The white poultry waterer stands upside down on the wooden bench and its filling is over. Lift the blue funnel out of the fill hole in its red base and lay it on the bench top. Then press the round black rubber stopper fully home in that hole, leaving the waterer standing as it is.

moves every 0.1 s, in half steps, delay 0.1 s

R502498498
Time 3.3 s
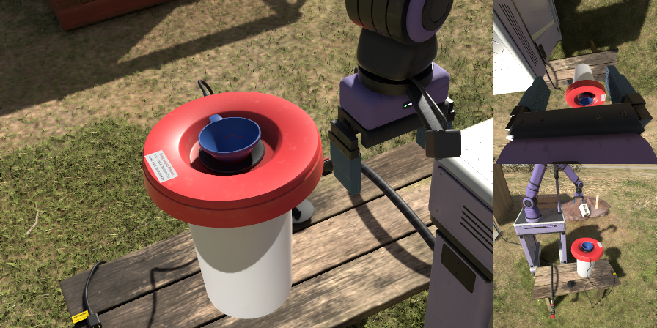C540 R525623386500600500410500457094e586508439

R497504508500498500500
R487512522502496498495
R476524539505494497500
R467532552507490495495
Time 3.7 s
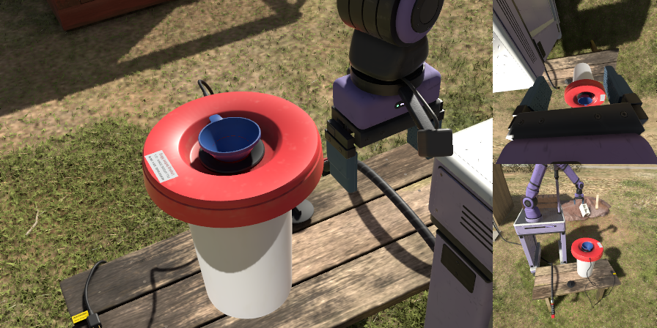C540 R522625389501600501411502455089e585508440

R461538563507486495500
R456544573507486493495
R453546576509486493500
R453546578509484493495
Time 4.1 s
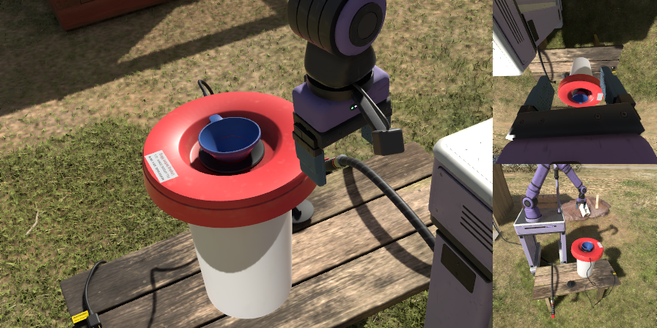C540 R513634403506600507416509447079e576514444

R452548580509482493500
R450548580509482493495
R453548576511482493500
R453546576511482493495
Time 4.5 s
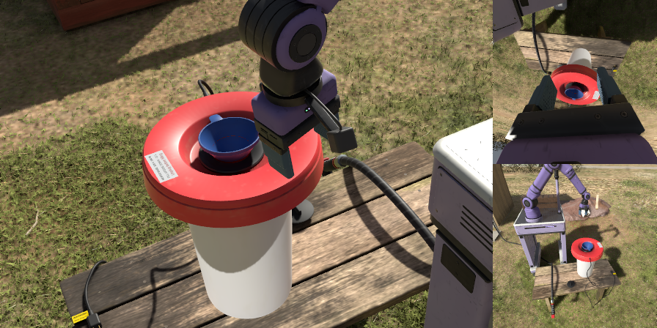C540 R502644421510598514424517437069e565522449

R453548578511482491500e450548527
R453546578511482491494
R452548580511480491500
R453546576511480491493
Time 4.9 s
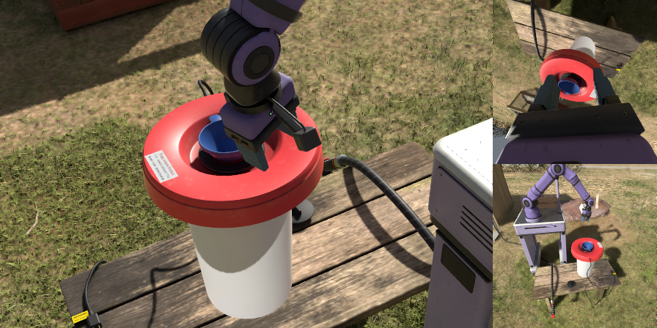C540 R491655438514596524435527429058e554532454

R455548578511480491500
R455548577511478491494
R455548578513478492500
R453548578514476490494
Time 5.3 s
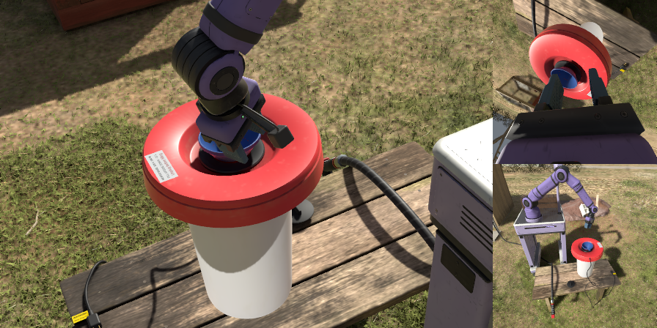C540 R480668458517592536452539422045e542548459

R458544573514476490500
R462542569514478490496e469560518
R468538558511480491500
R473532549509482493500
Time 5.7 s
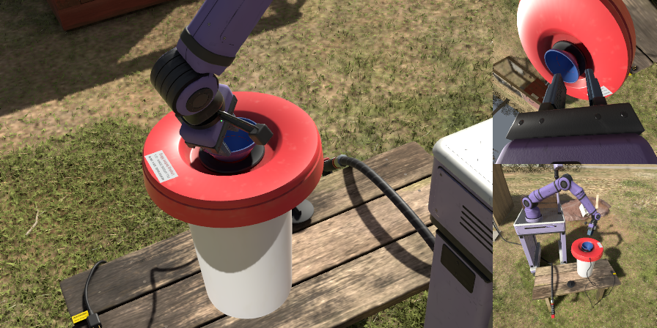C540 R471678473517587546469550419035e536561463

R481526538506488497500
R488522529504494499500
R496516518
R499504506
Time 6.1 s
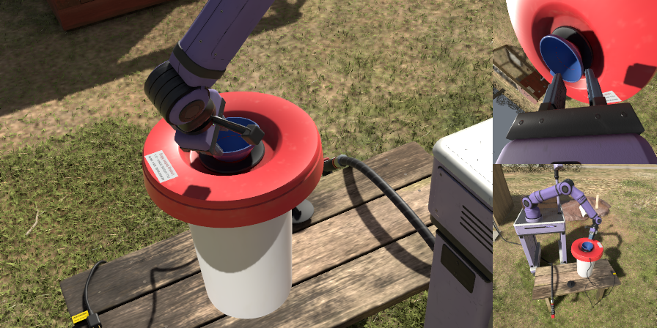C540 R467683479517585550475553419035e533567464

hold
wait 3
R504496499
R504494499
hold
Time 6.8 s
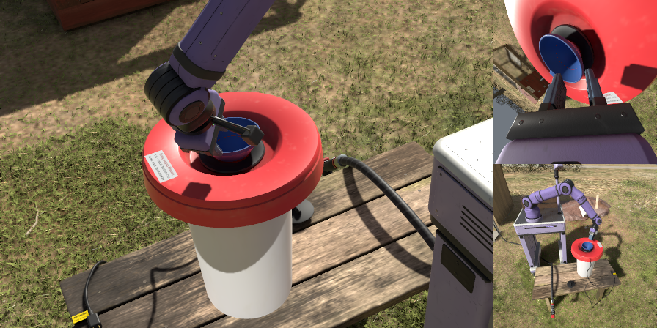C540 R467683480516585550475553419035e533567464

hold
R502500498500500500497
R500514500496506497500
R497530504492512497500
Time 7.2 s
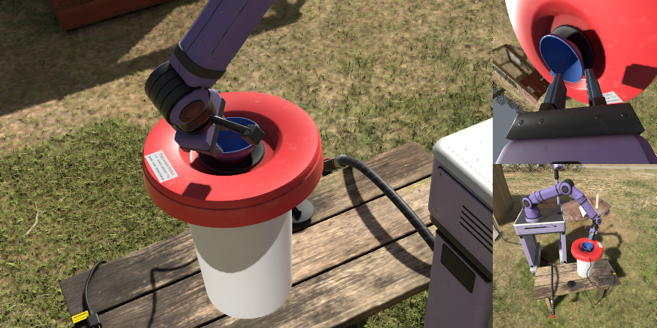C540 R467683479516585550475553419032e533567464

R502542512492512497500
R508542517
R510536518
R510526514
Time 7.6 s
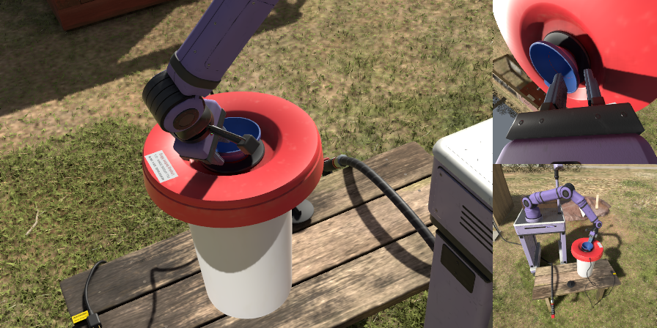C540 R467691482521587545470550419032e531575468

R507512507
hold
hold
R500496498500500500476
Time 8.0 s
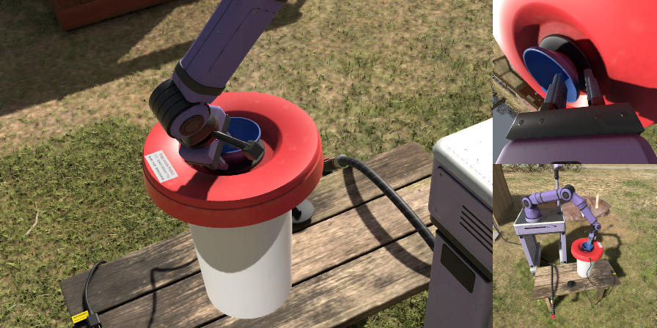C540 R469695484521587545470550419032e530577469

hold
hold
hold
hold
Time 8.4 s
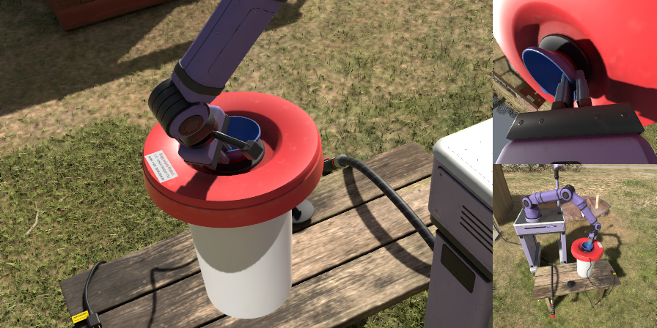C540 R468695484521587545470550419009e530577469

hold
R502478500
R502454500
R502432498
R502418498
R506402501e529434510
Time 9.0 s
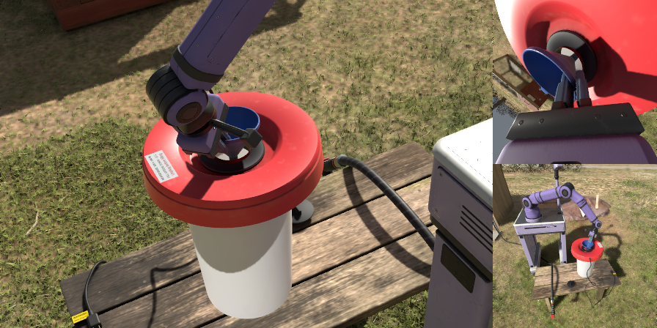C540 R468687484521587545470550419009e532571469

R512394504
R531398508498502502500
R551408511495504505500
R572434518491504507500
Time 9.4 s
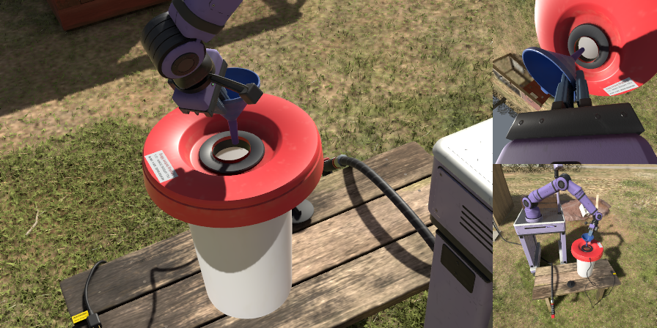C540 R471666485521587544469549418009e540554471

R591456525489504507500
R601478528489506509500
R603488529488506511500
R603498529486506510500
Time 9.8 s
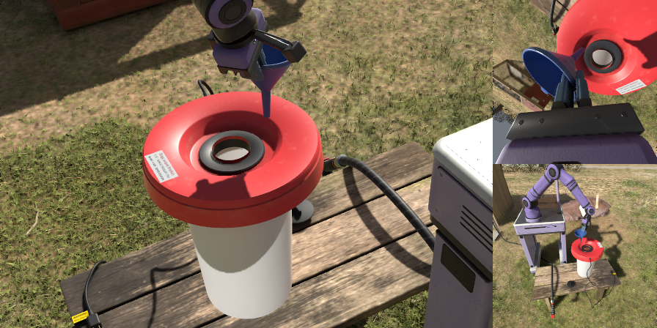C540 R489656490517591537464541416009e554536476

R601504528484508510500
R601512528484508512500e557462540
R601522528484508514500
R597534526482510514500
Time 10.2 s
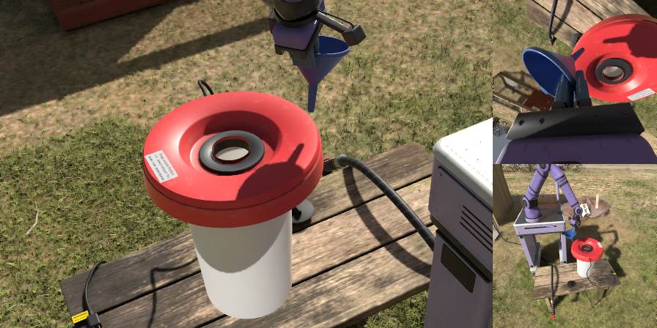C540 R511657496510596526457528414009e567524483

R591542525480510515500
R583556526479510517500
R574568522479510517500
R562582519477510517500
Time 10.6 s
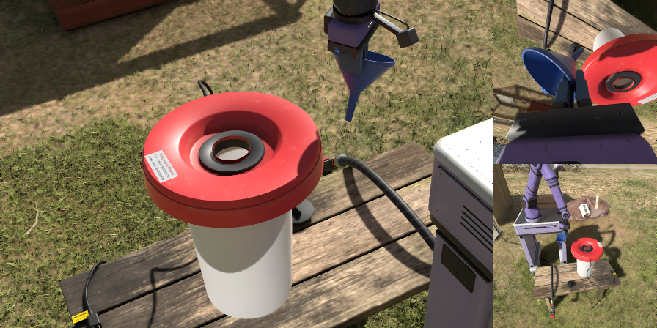C540 R531667502500599512448510415009e574522492

R552590517477510517500
R539594513479510517500
R529598508479510517500
R519604507479510517500
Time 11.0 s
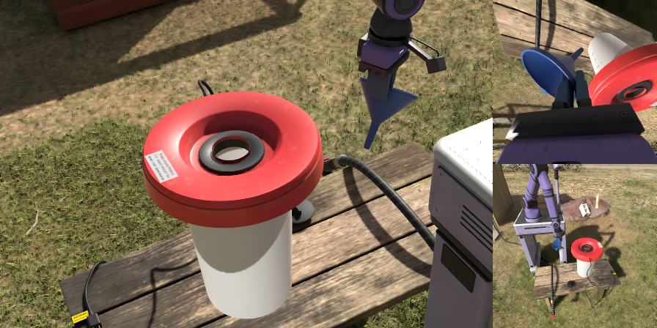C540 R542686506487599496442489419009e569534506

R509602505482508516500e475608579
R502604502482508516500e481616578
R496604501482508514500e491620576
R492604501484508514500e502624575
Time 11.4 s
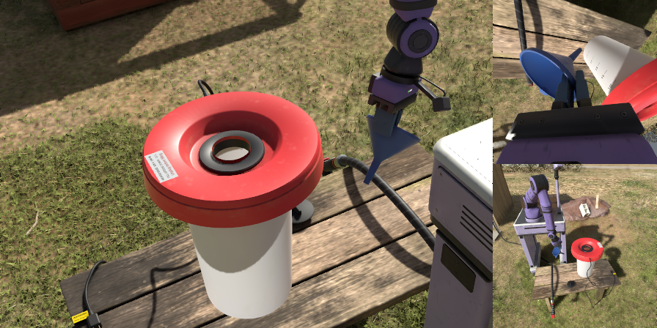C540 R544709507475595483439470426009e564558524

R488602500484508514500e510624570
R484604498484508514500e519630565
R480602497486508512500e526628558
R480602497486506512500e530628549
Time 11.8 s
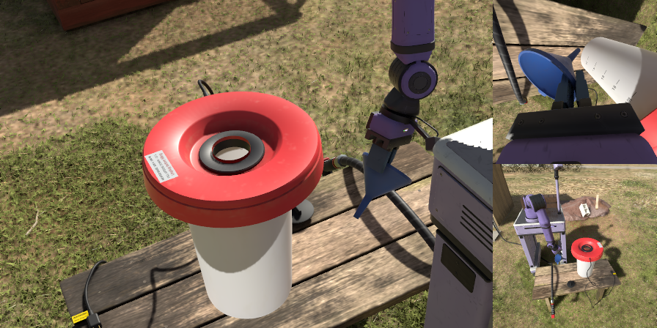C540 R542733508464589472439455435009e566586539

R482600498488506511500e533626539
R486598498493504507500e531618526
R490594499495504505500e526608516
R494584499495502503500e520594505
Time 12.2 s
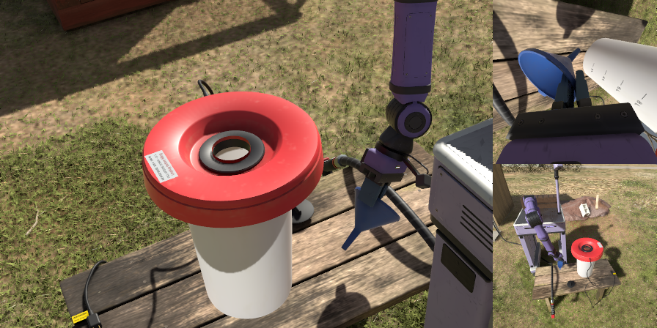C540 R538755507457584467440446442009e573613548

R498572500e514578498
R500558500
R500548500
R500534500
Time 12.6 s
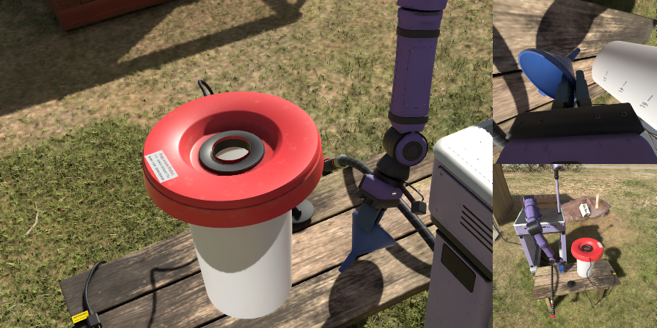C540 R537772507455582465440444443009e576631548

R502524498
R500510500
hold
hold
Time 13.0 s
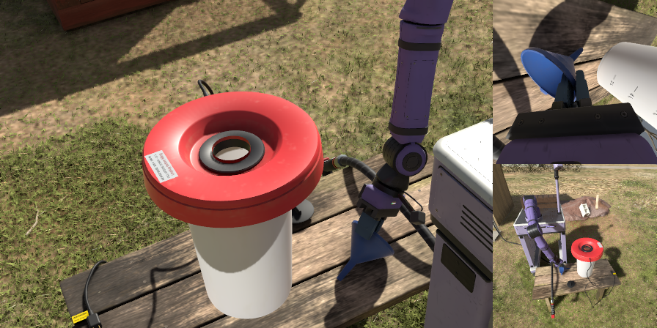C540 R537778507455582465440443443009e578637548

hold
hold
hold
R500500500
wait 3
R500502498
R500506498500500500523
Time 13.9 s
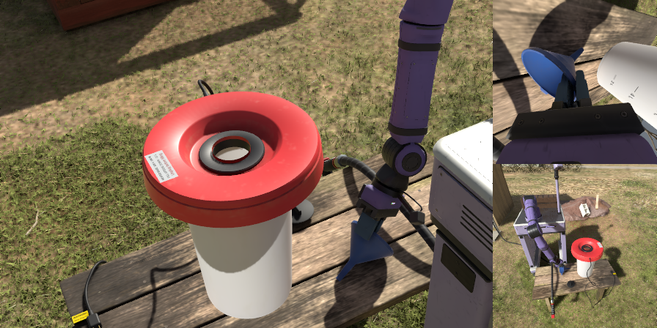C540 R537778507455582465440443443009e578637548

hold
hold
hold
R502494500
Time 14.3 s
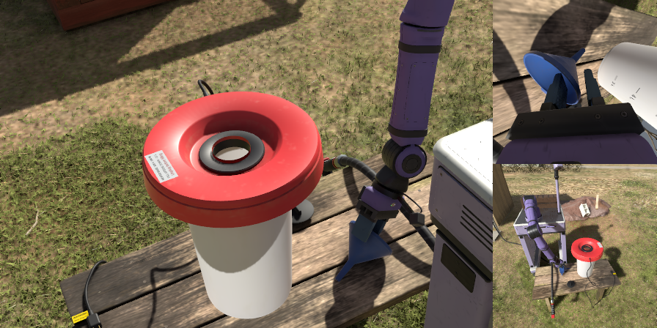C540 R537779507455582465440443443032e578638548

R509480507
R516464516502502500500
R507454535505504495500
R489454553508508485500e484436502
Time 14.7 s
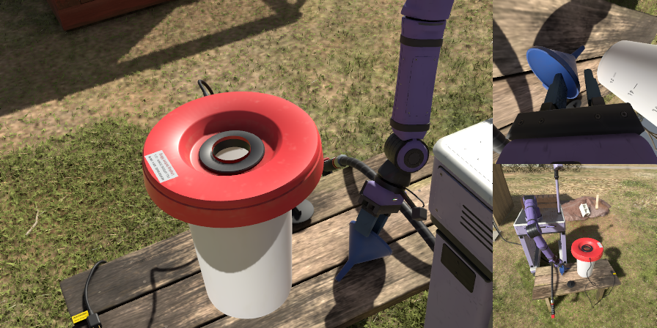C540 R539775509455583466440444443032e579634549

R465466566511512477500e471444490
R446482571514516474503
R435496574516516472500
R431506573516516470500
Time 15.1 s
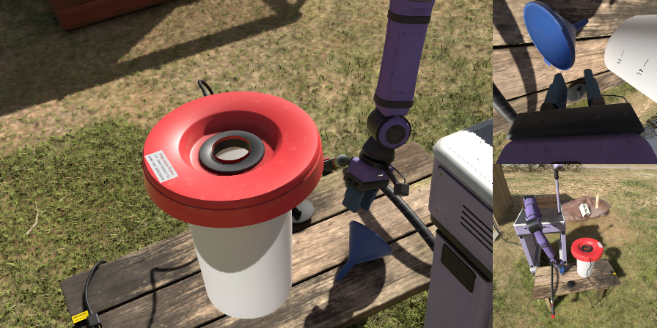C540 R532768522465591476428458445035e574623548

R430516571516516470500
R430520569516516472500
R431524563516516474500
R436526556513514478500
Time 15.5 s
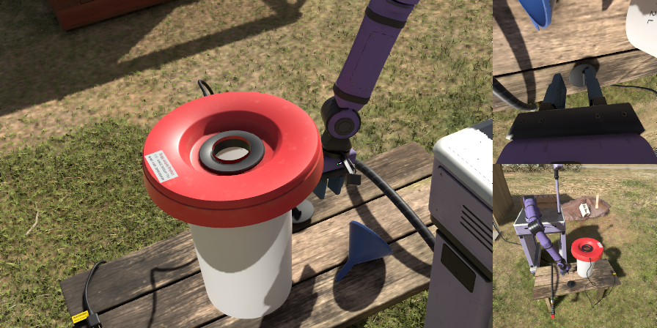C540 R517771538484598490415481451035e572629546

R447526547511510481500
R458524539510508487500
R468524528507504493500
R479522521
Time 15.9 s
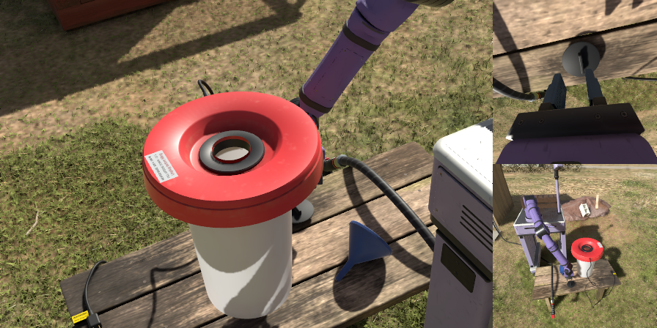C540 R505777549498600498409498458035e566643537

R490514511502500498500
R497502504
hold
hold
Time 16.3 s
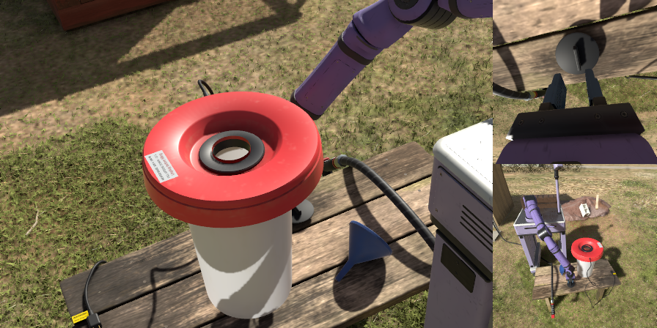C540 R502780552500600500409500458035e565650533

R499512494500502502497
R498526488500502502495
R500540486500502500500
R499544490
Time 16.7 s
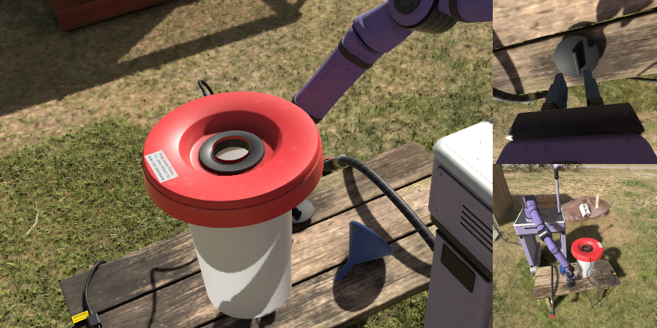C540 R502783550500600500409500459030e565653531

R501544494
R500536498
R498528498
R500518500
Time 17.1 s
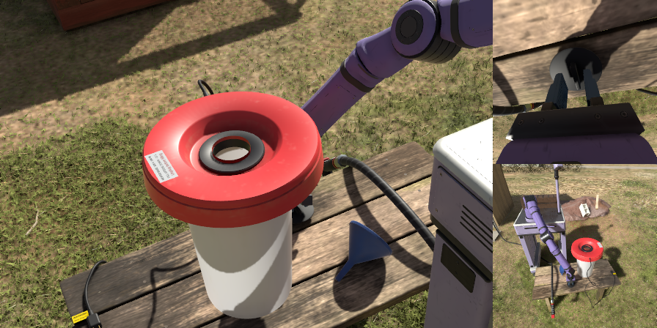C540 R501793549500600500408500460030e566665524

R502510500
hold
hold
R500498498500500500470
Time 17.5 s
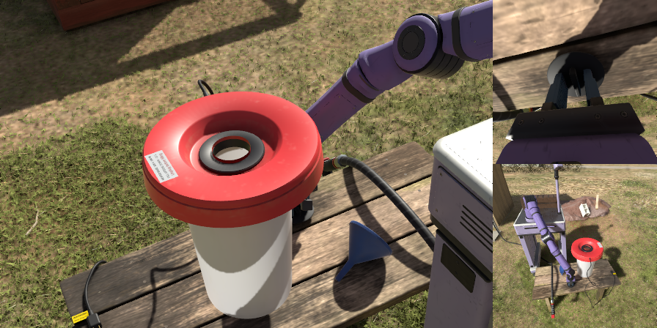C540 R501796549500600500408500460030e566669521

hold
hold
hold
hold
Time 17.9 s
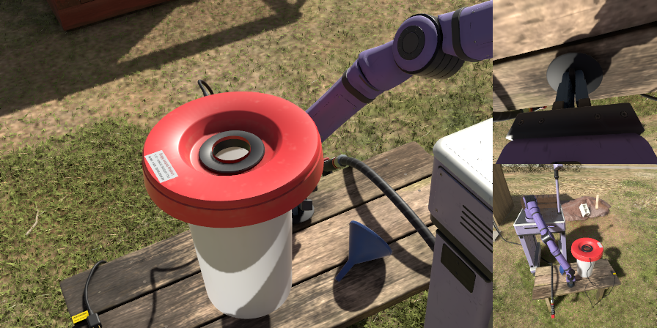C540 R501796549500600500408500460006e566669521

hold
hold
R500478500
R502456500e500442546
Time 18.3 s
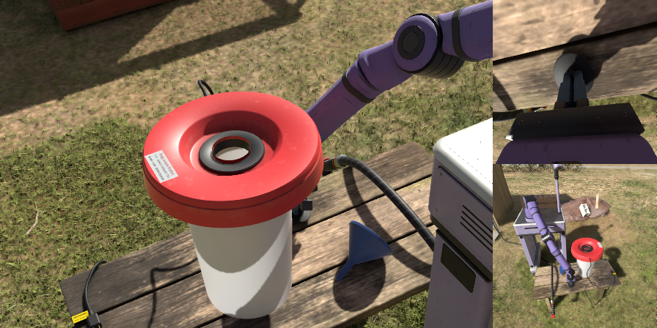C540 R501796549500600500408500460004e566669521

R509434505e501412563
R520422505e501396565
R527406510e503380565
R533398509e508376560
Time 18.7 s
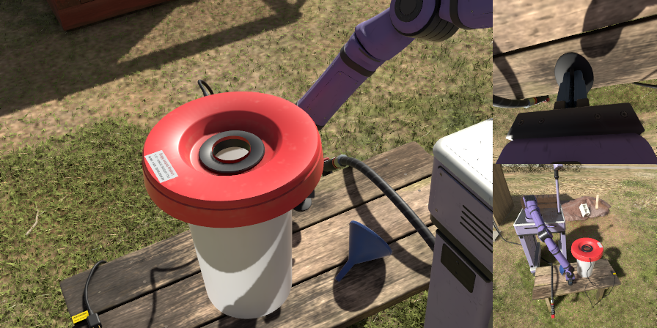C540 R503784550500600500408500460004e566652532

R535396509
R533396507
R531394506
R528396504e519394525
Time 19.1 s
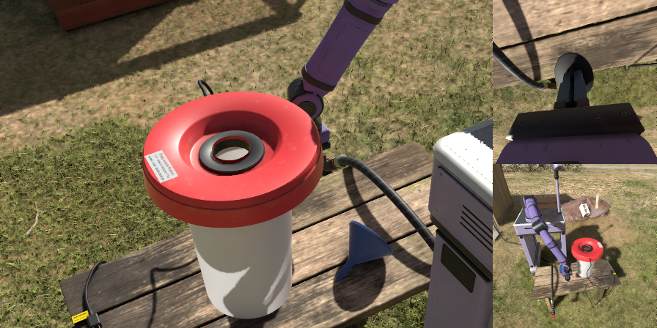C540 R510762552500600500408500460004e567625543

R528396504e523396521
R526394500e524396515
R523394497e525400510
R519394495e528402504
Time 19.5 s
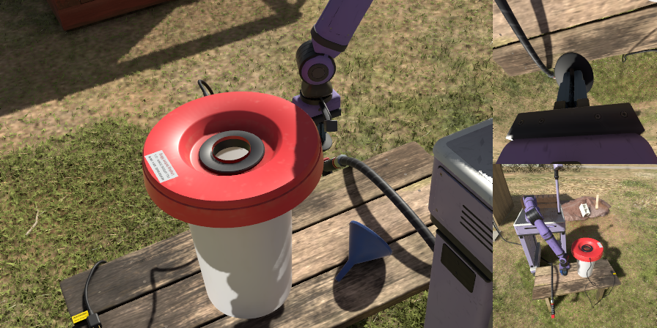C540 R516740552500600500408500460004e572602547

R515392492e528402500
R514392488e529406496
R508392483e528410490
R501394476e526414485
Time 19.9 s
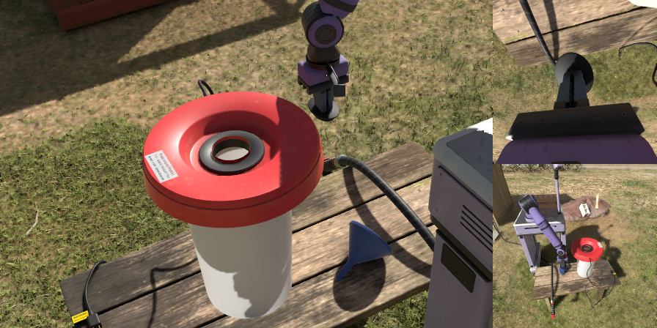C540 R520718551500600500408500460004e577581547

R494398469e521420481
R487402464e515428476
R476408456e506436471
R465414447e499444465
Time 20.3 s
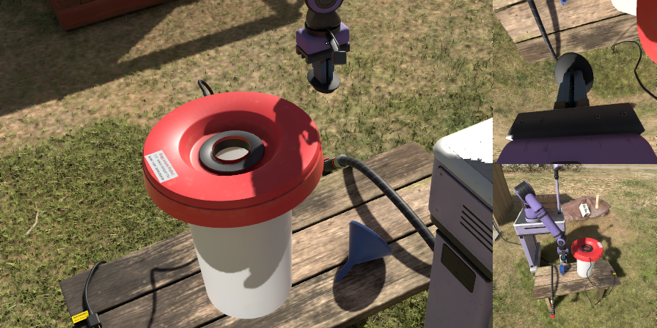C540 R519696544500600500408500460004e581563542

R456430437e485460464
R445442432e475472462
R436456426e463484461
R434470426e457496462
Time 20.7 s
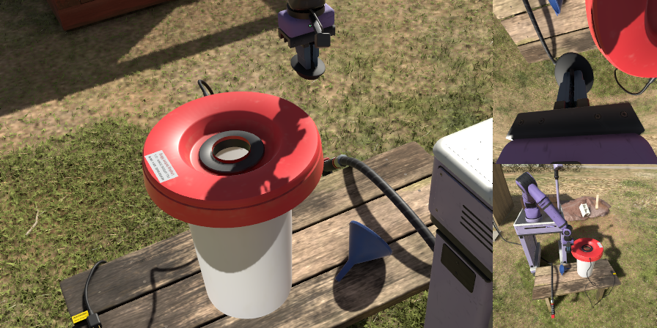C540 R509681532500600500408500460004e579553534

R428480423e449506461
R429492428e447516460
R426500425e443524460
R427506429e443530460
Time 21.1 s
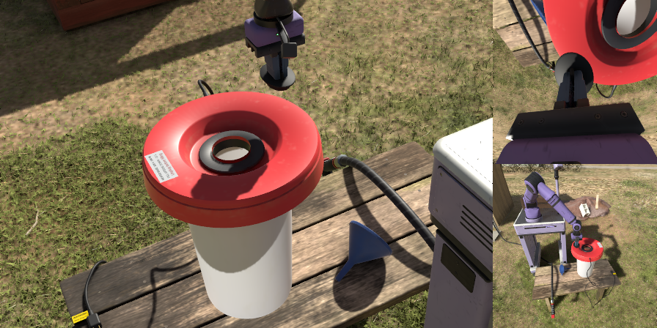C540 R494676516500600500408500460004e568554525

R432508434e447532462
R442512441
R454516451
R466522457
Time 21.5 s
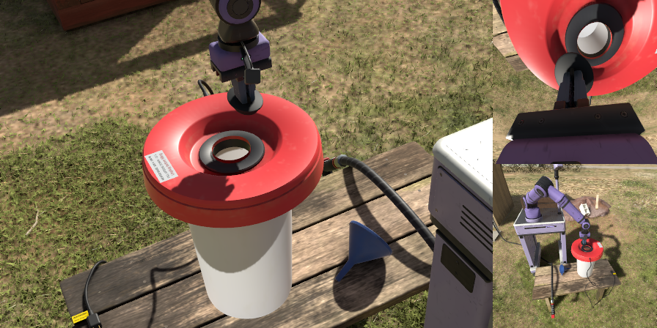C540 R479679502500600500408500460004e557560517

R476522466
R487518478
R493508489
hold
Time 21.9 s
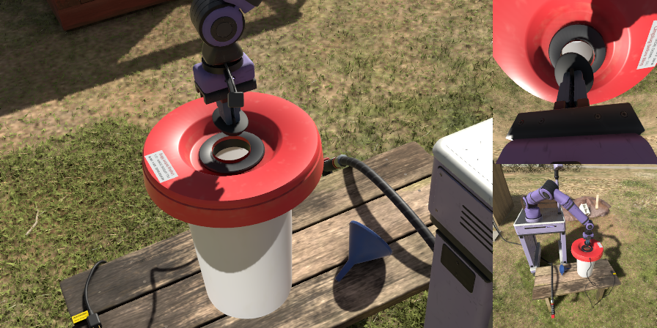C540 R473684495500600500408500460004e550565512

hold
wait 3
R504496499
hold
hold
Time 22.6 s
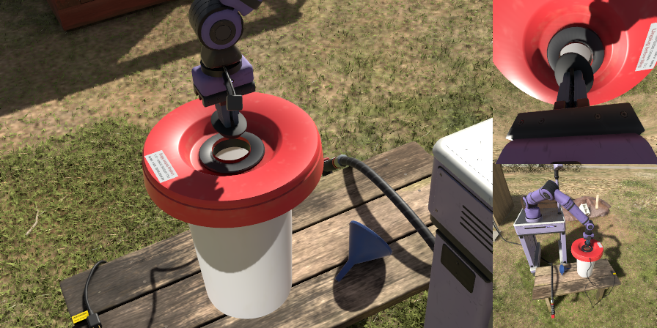C540 R473684494500600500408500460004e550566512

hold
R502514498
R501532496
R501544496
R500546498e487536504
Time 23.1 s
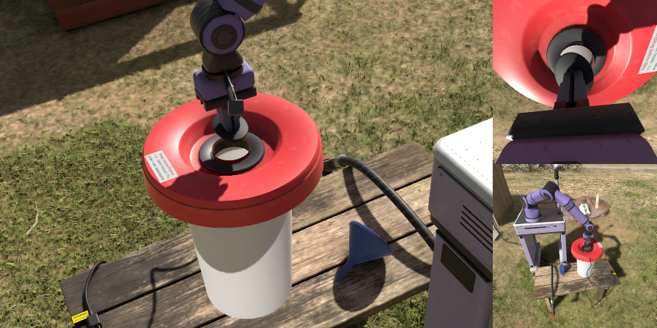C540 R473687494500600500408500460004e549568511

R502540498
R502530498
R502520498
R502516500
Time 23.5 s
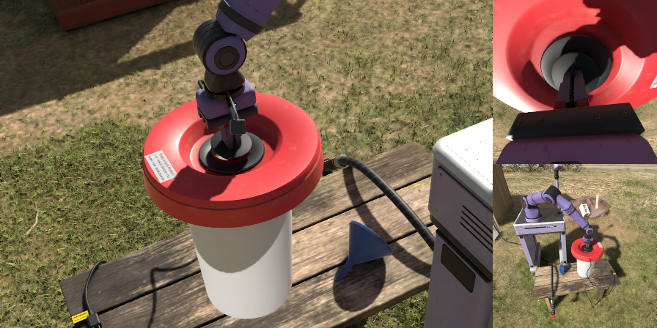C540 R473696494500600500408500460004e546574511

R502514498
R503512496
R503510496
R502512498
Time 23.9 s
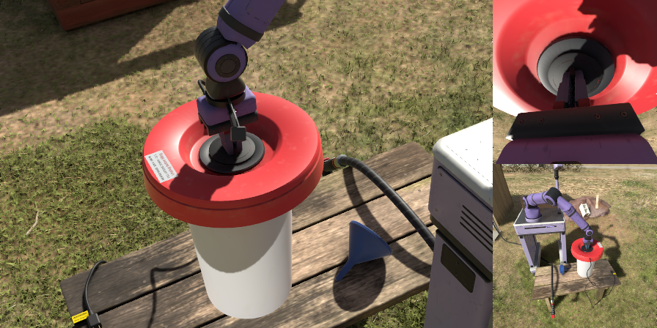C540 R473699494500600500408500460006e545576511

R505512497
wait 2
R506508499
R506504499
R504500499
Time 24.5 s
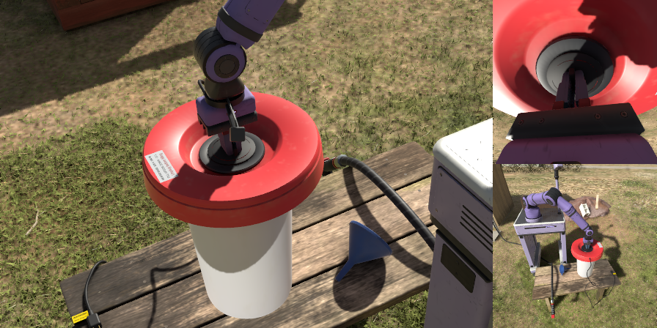C540 R472700494500600500408500460007e545577511

R504496499
hold
hold
hold
R502494498
R502492498
hold
hold
R502496498
hold
hold
hold
R502498498
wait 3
R502498498500500500523
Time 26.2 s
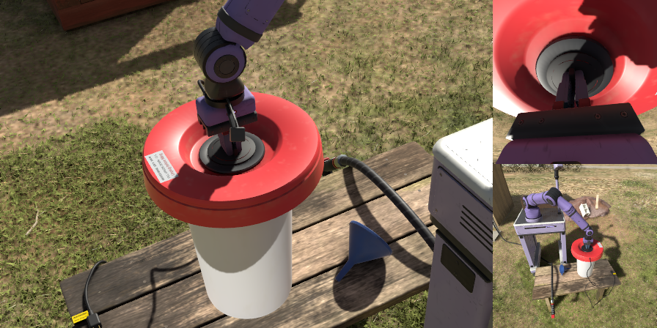C540 R472700494500600500408500460007e545576511

hold
hold
hold
R502492500500500500511
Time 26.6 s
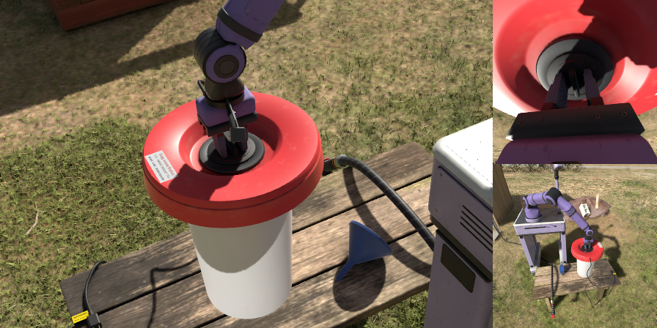C540 R472700493500600500408500460030e545576511

R504474501
R504454499500500502518
R506438497
R510428497500500500517
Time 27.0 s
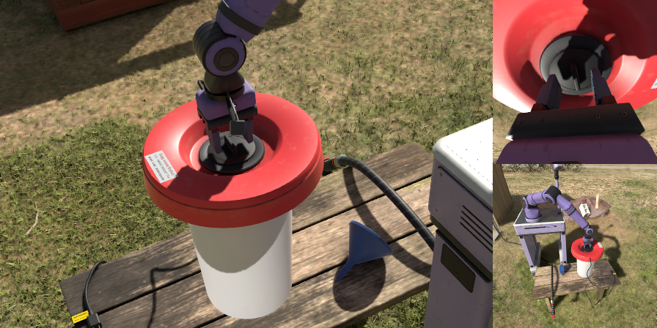C540 R473693494499600500408499460059e548570511

R517426496e528446504
R525430493500500500511e531446506
R529436492
R529448492500500500507
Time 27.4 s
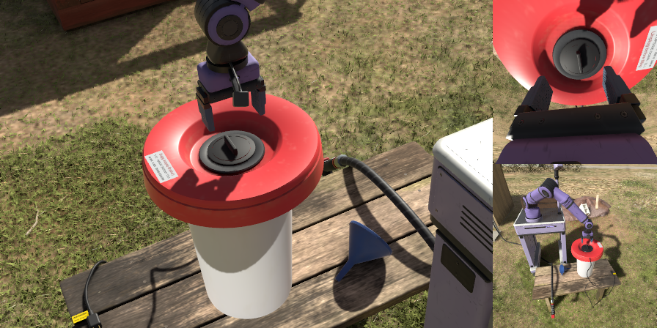C540 R476680493499600500408500460087e553561511

R525460493
R519470495
R511482495
hold
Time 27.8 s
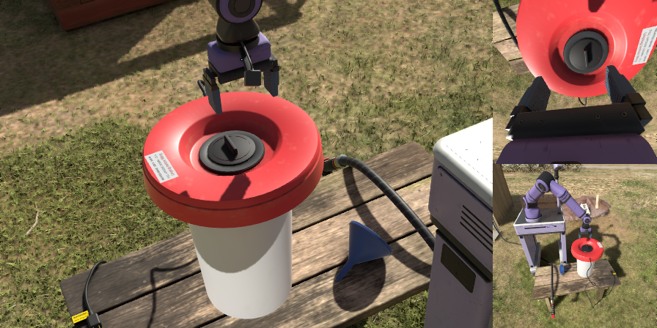C540 R481671492499600500408499460094e558552511

hold
hold
hold
hold
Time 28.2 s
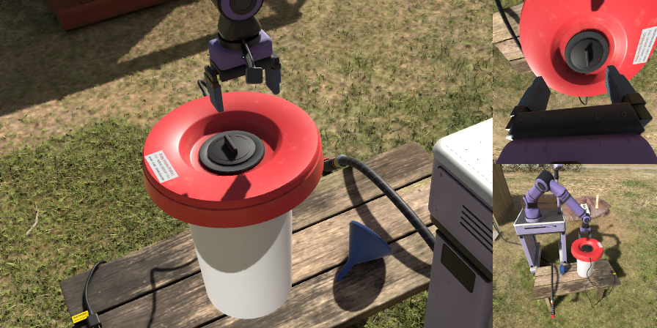C540 R482670492500600500408500460094e558551511

R500498498
hold
hold
hold
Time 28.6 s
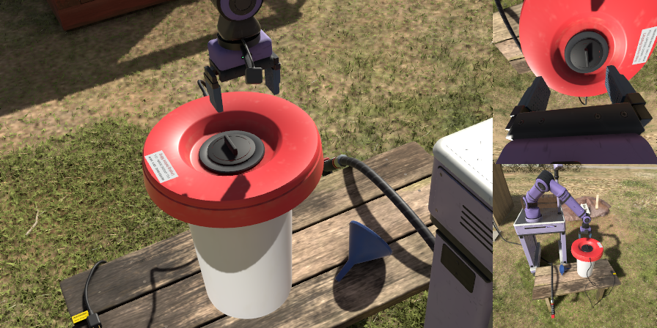C540 R481670491500600500408500460094e558552511

done
